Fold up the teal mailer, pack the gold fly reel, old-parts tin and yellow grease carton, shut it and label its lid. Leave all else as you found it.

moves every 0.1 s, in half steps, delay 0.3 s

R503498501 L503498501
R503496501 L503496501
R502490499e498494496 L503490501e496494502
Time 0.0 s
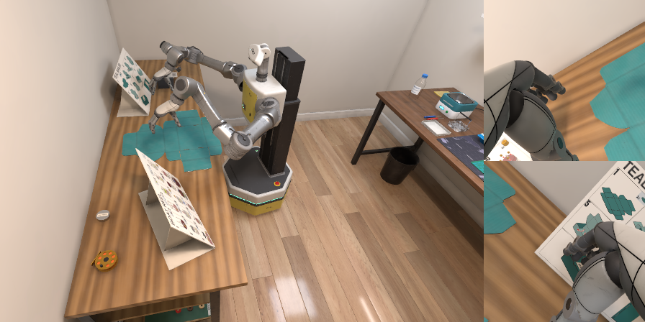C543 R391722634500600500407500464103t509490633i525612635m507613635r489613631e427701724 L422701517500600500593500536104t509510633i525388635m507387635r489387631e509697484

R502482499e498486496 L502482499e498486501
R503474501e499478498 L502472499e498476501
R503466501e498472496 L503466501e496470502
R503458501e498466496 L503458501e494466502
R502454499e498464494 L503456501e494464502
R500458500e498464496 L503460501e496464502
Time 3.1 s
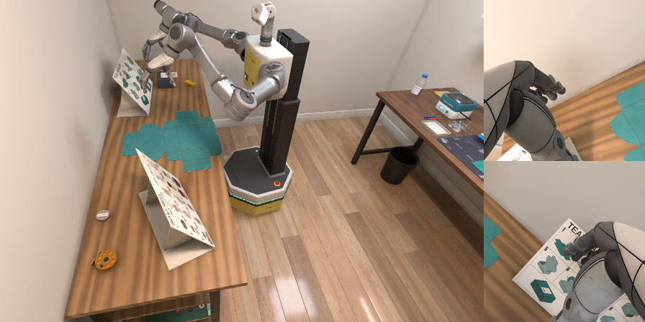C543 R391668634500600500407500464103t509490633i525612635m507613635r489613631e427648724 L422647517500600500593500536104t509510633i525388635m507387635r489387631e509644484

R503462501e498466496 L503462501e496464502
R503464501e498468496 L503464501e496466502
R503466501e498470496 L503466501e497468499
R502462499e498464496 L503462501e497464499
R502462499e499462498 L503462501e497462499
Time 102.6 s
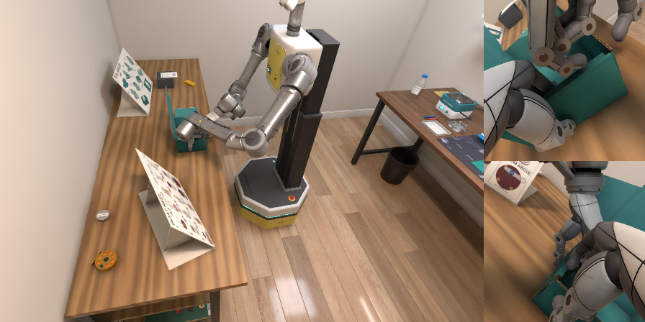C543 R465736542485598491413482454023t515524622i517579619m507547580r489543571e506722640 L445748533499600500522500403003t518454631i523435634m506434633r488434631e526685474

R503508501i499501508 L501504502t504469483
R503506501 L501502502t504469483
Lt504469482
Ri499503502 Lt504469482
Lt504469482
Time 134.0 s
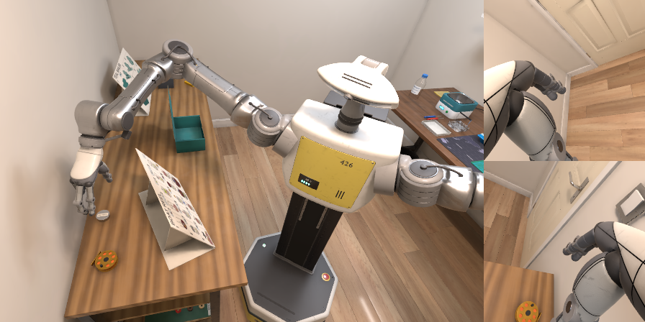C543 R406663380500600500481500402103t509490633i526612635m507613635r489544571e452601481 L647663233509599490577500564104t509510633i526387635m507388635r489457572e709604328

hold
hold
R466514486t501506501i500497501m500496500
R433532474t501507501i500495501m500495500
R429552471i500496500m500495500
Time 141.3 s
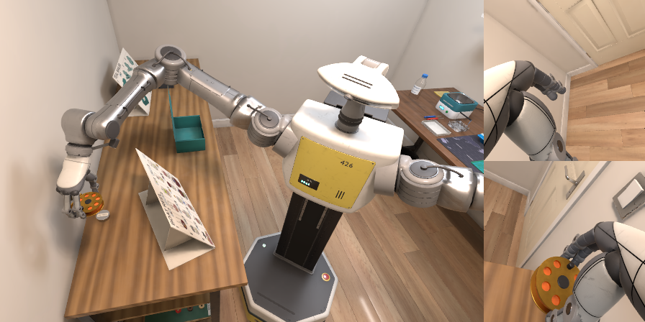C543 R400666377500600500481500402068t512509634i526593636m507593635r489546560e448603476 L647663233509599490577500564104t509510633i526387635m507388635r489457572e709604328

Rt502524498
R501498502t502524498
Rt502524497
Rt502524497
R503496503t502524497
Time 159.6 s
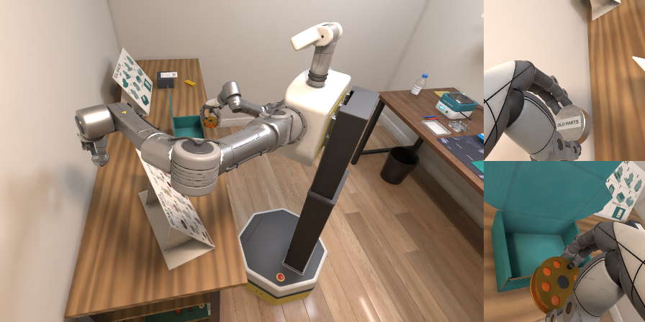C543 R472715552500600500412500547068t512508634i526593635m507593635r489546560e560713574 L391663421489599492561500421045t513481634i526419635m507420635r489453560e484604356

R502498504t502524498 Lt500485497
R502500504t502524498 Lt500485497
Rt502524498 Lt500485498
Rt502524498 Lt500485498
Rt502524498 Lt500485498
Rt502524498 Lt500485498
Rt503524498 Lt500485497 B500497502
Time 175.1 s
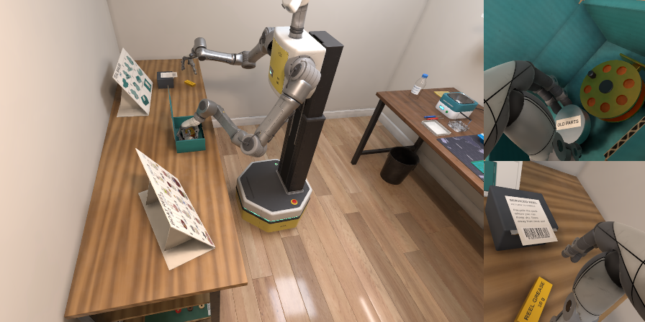C543 R419726719500600500420500559099t509493634i526608636m507609636r489543571e525699715 L441749554501599486600500506050t513484634i526417635m507418635r489453560e528711500

L513410501m499500500r500501505
L520408502r500502504e469476498
L526424478500506500500r500501503
L530452437503516503500
L533470408507524506500
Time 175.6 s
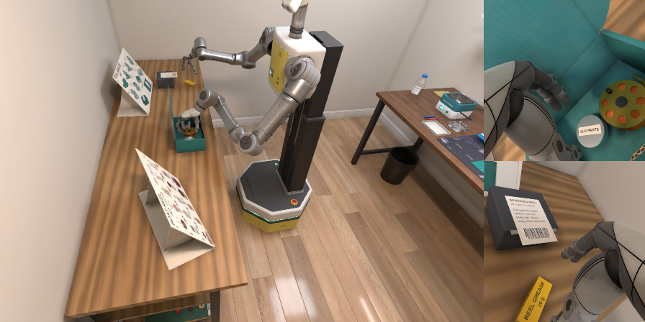C543 R419726719500600500420500559098t509492634i525605637m507609636r489543571e525699715 L442731554500599487600501506058t513486634i526412635m507412635r489456568e524708500

L535474398508528508500
R502514499 L535474398507528506500
R502544504 L532474402507528506500e580458397
R502560504 L531474402507526506500e584448402
R503560501 L532474402509526505500
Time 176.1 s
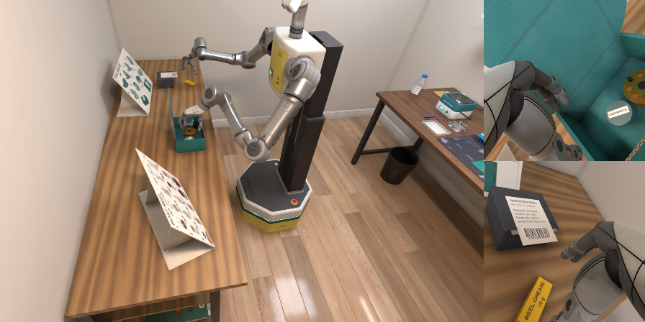C543 R419726719500600500420500559098t509492634i525605637m507609636r489543571e525700715 L450718538494599491599505490058t513486634i526412635m507412635r489457571e534703481

R502556499 L534476401509528505500
R502552499 L533476399509528505500
R502546499 L532476400510528504500
R502538499 L531476402510526502500
R502524499 L522480428507518501500
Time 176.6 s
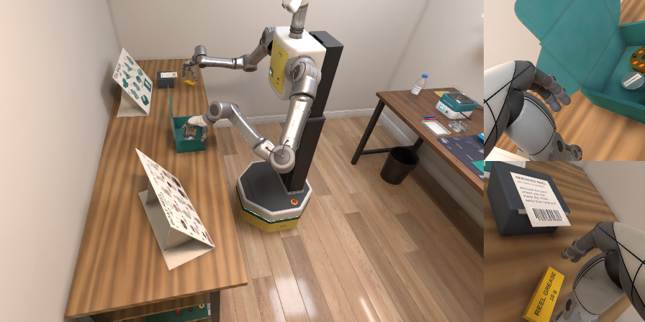C543 R419741719500600500420500559098t509492634i525605637m507609636r489543571e527704712 L458712512487599500593512464058t513486634i526412635m507412635r489457571e558689455

R502510499 L510488467
hold
L503500501500500500500
hold
hold
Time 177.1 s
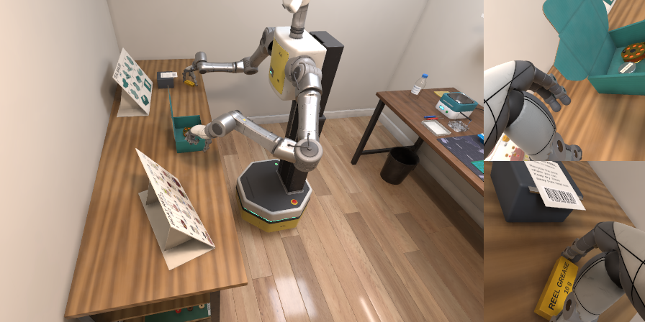C543 R419750719500600500420500559098t509492634i525605637m507609636r489543571e528707709 L464706492485599509584517448058t513486634i526412635m507413635r489457571e573669442

hold
hold
R501498502 L502500499
hold
hold
Ri500506498
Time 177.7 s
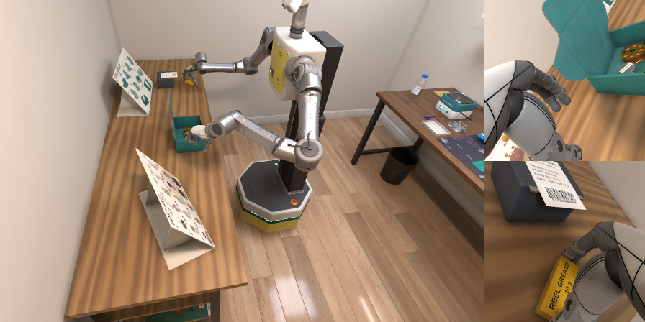C543 R419750719500600500420500559098t509492634i525605637m507609636r489543571e528707709 L464706492485599509584517448058t513486634i526412635m507413635r489457571e573669442

Rt501504500i500504498m500497499
Rt501505500i500503498m500496499
Rt501504500i501502499m500495500
Rt501504500i501503498m500494500
Rt501505500i501504498m500494500
Rm500495500
Rt501504500i500509497m500495500
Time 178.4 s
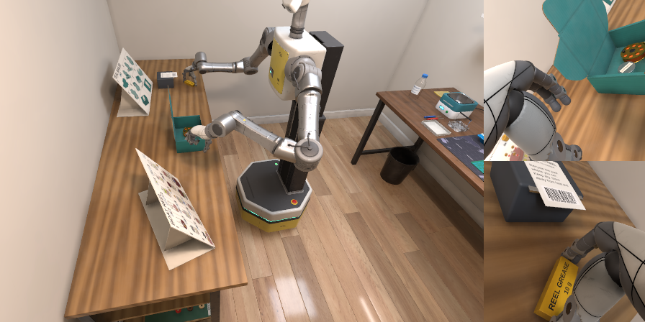C543 R419750719500600500420500559090t510498634i525603637m507605635r489543571e528707709 L464707492485599509584517448058t513486634i526412635m507413635r489457571e574669442

Rt500502500i500508498m500499500
Rt500506501i500505499m500497500r500500499
Rt500508501r500500497
Rt500508500i500499500m500495500
Rt500506500r500500497
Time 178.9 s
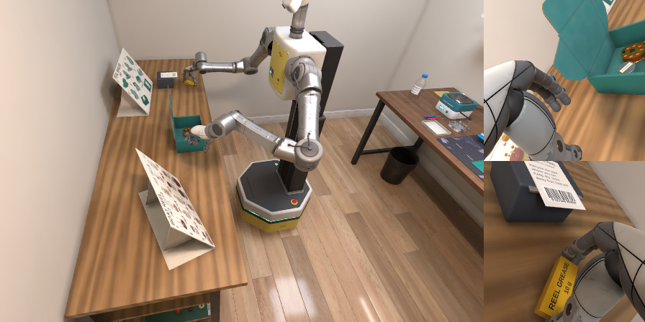C543 R419750719500600500420500559086t511501634i525608636m507600635r489543571e528707709 L464707492485599509584517448058t513486634i526412635m507413635r489457571e574669442

Rt500505500i500499500r500500497
Rt500506500i500499500m500493500r500500497
R503492501t500506500r500501497
R503484501t500507500r500501497
R503470501t500507501
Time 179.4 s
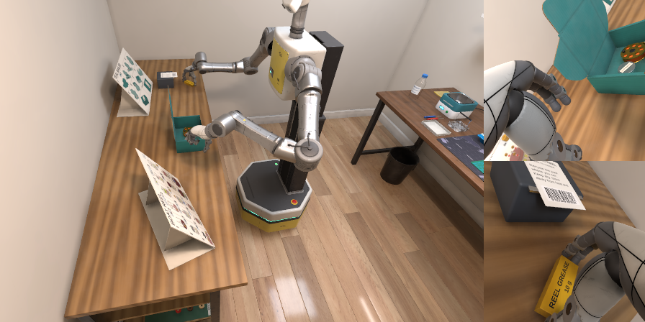C543 R419750719500600500420500559084t511503634i525608636m507601635r489543566e528707709 L464707492485599509584517448058t513486634i526412635m507413635r489457571e574669442

R502452499t500507501r500501498
R500434500t500507501
R500420500t500507500r500501499e483472522
R502418499t499507500e481470523
R502428499t499507500e482476519
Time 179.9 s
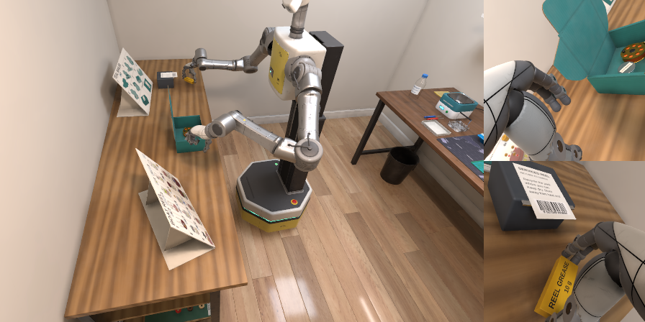C543 R419742720500600500420500559084t511503634i525607636m507600635r489545562e528705710 L464707492485599509584517448058t513486634i526412635m507413635r489457571e574669442

R503452501t499507500
R503478501t499507500
Rt499506500
Rt499506501
Rt499507501
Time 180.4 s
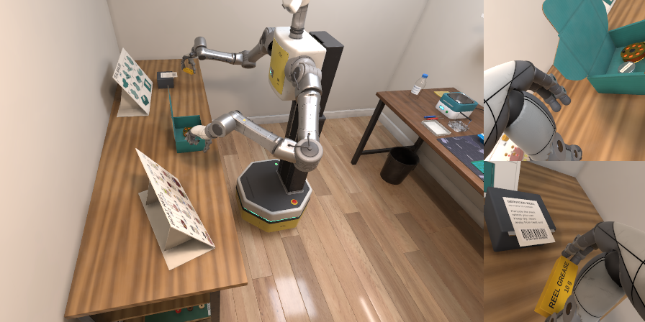C543 R419725720500600500420500559084t511504634i525607636m507600635r489546562e525699716 L464707492485599509584517448058t513486634i526412635m507413635r489457571e573670442

Rt499507501
R502498490502500499500t499507500
R506498452504494498500t499507500
R510496415506486500500t499507500
R513494397506484500500t499507500
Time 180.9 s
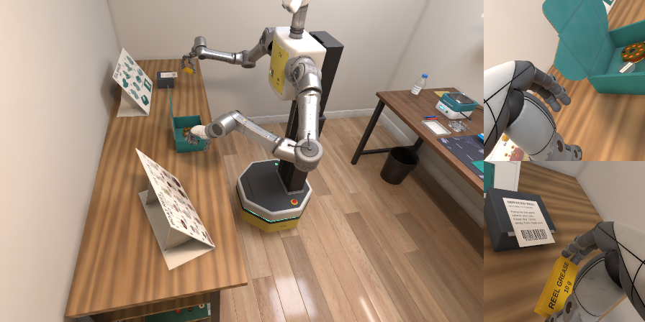C543 R419725719500600500420500559084t511503634i525607636m507600635r489546562e525699716 L464707492485599509584517448058t513486634i526412635m507413635r489457571e573670442

R514494394504482500500t499507500
R514498394503482503500t499507500e490516476
R515498396503482503500t499507500
R515498396501480502500t499507500
R515496396497480503500t499507500
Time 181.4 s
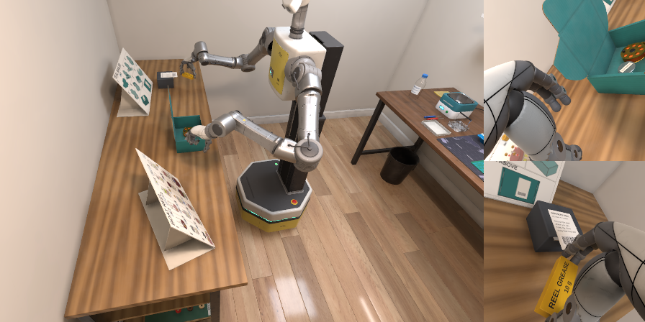C543 R421724696499600505412497548084t511503634i525607636m507600635r489546562e523703711 L464707492485599509584517448058t513486634i526412635m507413635r489457571e573670442

R515498396495480504500t499507500
R514498399495478504500t499507500e486516471
R514498399493478505500t499507501e486514471
R516498398492478506500t499507501e489518468
R516500400492476506500t499507500e490518465
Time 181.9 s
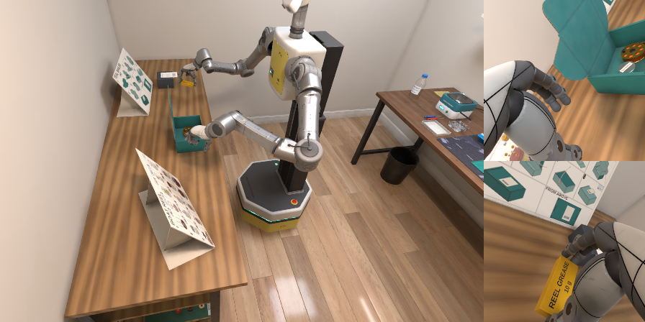C543 R425724667495600505405493532084t511503634i525607636m507600635r489546562e521709703 L464707492485599509584517448058t513486634i526412635m507413635r489457571e573669442

R515500401489476505500t499507500e490518465
R515498401489476505500t499507500e490516465
R515498402489476505500t499507500e489516463
R515498402488478503500t499507500e486514461
R516498400487478501500t498507500
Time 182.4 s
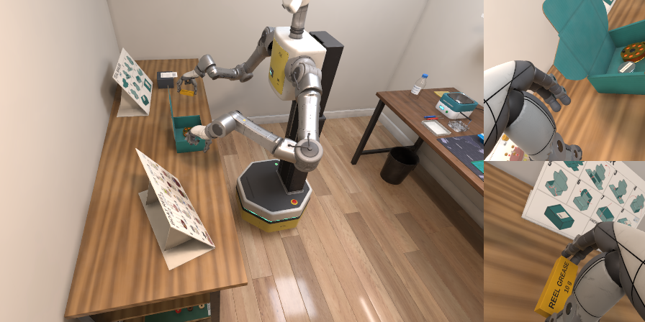C543 R428724639489599496401490511084t511503634i525607636m507600635r489546562e518713694 L464707492485599509584517448058t513486634i526412635m507413635r489457571e574669442

R516494400490478502500t498507500
R517494402492480501500t498507500
R517492402493482499500t498507500
R519490401495484498500t498507500
R521486400497488499500t498507500e464502435
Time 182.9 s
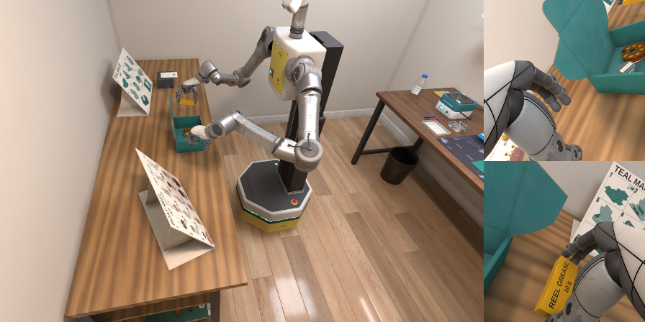C543 R432723610489598485401487491084t511503634i525607636m507600635r489546562e514717683 L464707492485599509584517448058t513486634i526412635m507413635r489457571e574669442

R523484399499490498500t498507500
R523482401503492497500t498507500
R523478401507494495500t498507500
R525478400511496495500t498507501
R530476401513498495500t498507501e446464412
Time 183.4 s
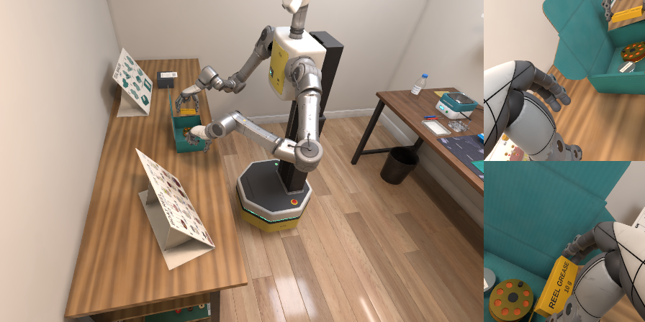C543 R438721582493598482403489479084t511503634i525607636m507600635r489546562e505719665 L464707492485599509584517448058t513486634i526412635m507413635r489457571e574670442

R530478401513500495500t498507500e426442427
R527488404513500495500t498507500e421432436
R526514413513500495500t498507500e431434444
R520538429511500495500t498507500e447442462
R503560462t498507500e469468489
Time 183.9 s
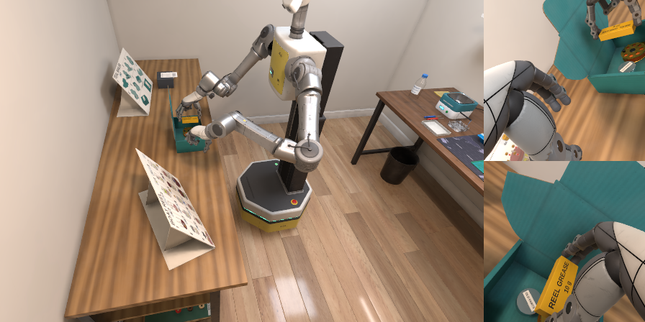C543 R445715555498600494403496477084t511503634i525607636m507600635r489546562e491711641 L464707491485599509584517448058t513486634i526412635m507413635r489457571e574669442

R492574490t498507500e496498510
R488578503497500499500t498507500e513516514
R490576502t498507500e517520510
R494572500t498507500e518520507
R496564502t498507500e518516506
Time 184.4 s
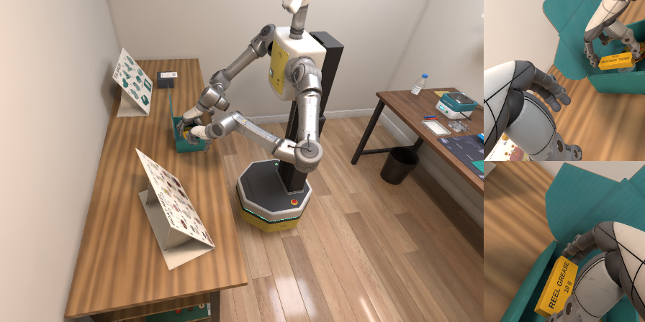C543 R447730542500600501403500477084t511503634i525607636m507600635r489546562e480700633 L464707492485599509584517448058t513486634i526412635m507413635r489457571e574670442

R499552503t498507500e515514505
R500540504t498507500e512512502
R500520504t498507500e504506500
Rt498507500
Rt498507500
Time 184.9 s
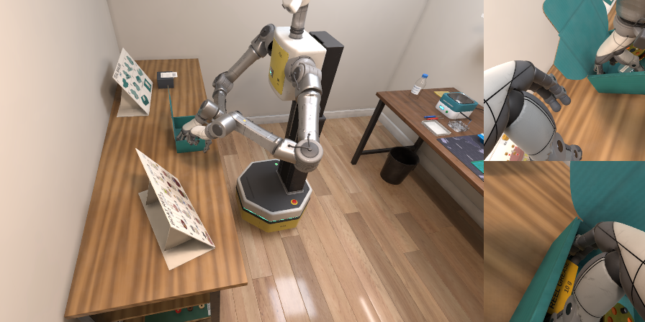C543 R445747541500600501403501477084t511503634i525607636m507600635r489546562e485704635 L464707491485599509584517448058t513486634i526412635m507413635r489457571e574669442

Rt498507500
Rt498507500
Rt497507500
R502498504t497507500
Rt497507500
R502498504t497507500
Rt497507500
Rt497507500
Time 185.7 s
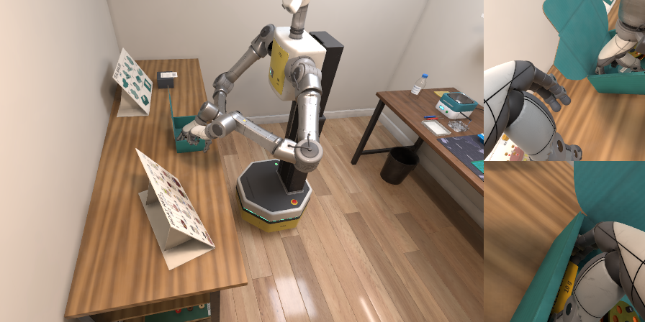C543 R445749542500600500403500477084t511503634i525607636m507600635r489546562e485705636 L464707492485599509584517448058t513486634i526412635m507413635r489457571e574670442

R501498502t497507500
Rt499503500m500497500
Rt500499500m500500501
Ri500501500m500501500
hold
Rt500499500i500502500m500501500
Rt500498500i500502500m500502500
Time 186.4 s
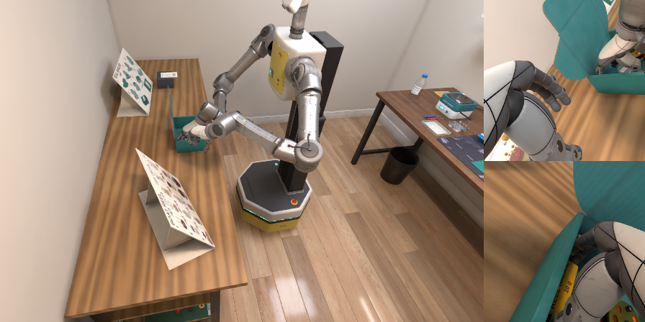C543 R445749542500600500403500477086t511502634i525608636m507601636r489546562e485705636 L464707492485599509584517448058t513486634i526412635m507413635r489457571e574670442

Rt499496500m500504500
Rt499496500i500501500m500504500r500499502
Rt499495500i500503499m500503500r500498505
Ri500502499r500499506
Rt500499500r500499506
Ri500499500r500500505
